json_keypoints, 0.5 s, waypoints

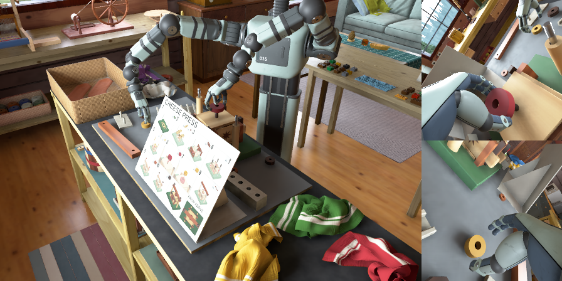R 474 -459 877, 0 0 -100, 63 78 0, 60, tips 12 3 104, 20 76 105, 5 76 106, -8 34 55. L 470 -114 1006, 0 -1 -100, -76 65 0, 47, tips 12 -8 105, 20 -69 105, 5 -67 105, -8 -36 47. Base. Camera 1566 372 1633, -76 -35 -55, -42 91 0
{"right": {"points": [474.1, -459.0, 996.6, 449.2, -490.4, 876.6, 499.3, -427.8, 876.6], "thumb": [12.3, 3.0, 104.4], "index": [19.9, 75.9, 105.1], "middle": [5.2, 75.7, 105.5], "ring": [-8.1, 33.9, 55.2]}, "left": {"points": [470.2, -112.9, 1126.1, 444.6, -92.1, 1006.0, 495.6, -135.6, 1006.3], "thumb": [12.4, -8.3, 104.6], "index": [19.9, -68.6, 105.2], "middle": [4.6, -67.3, 105.5], "ring": [-8.2, -36.0, 46.9]}, "base": [0.0, 0.0, 0.000]}

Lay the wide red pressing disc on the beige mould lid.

{"right": {"points": [474.0, -459.2, 996.6, 448.9, -490.8, 876.6, 499.5, -427.7, 876.7], "thumb": [12.2, 3.0, 104.3], "index": [20.4, 76.0, 105.6], "middle": [5.2, 75.9, 105.5], "ring": [-8.1, 33.9, 55.3]}, "left": {"points": [459.4, -118.7, 1108.7, 443.4, -101.7, 988.1, 483.1, -135.6, 989.3], "thumb": [13.6, -23.4, 103.5], "index": [19.4, -61.8, 104.5], "middle": [4.8, -59.9, 103.3], "ring": [-8.2, -35.6, 47.2]}}
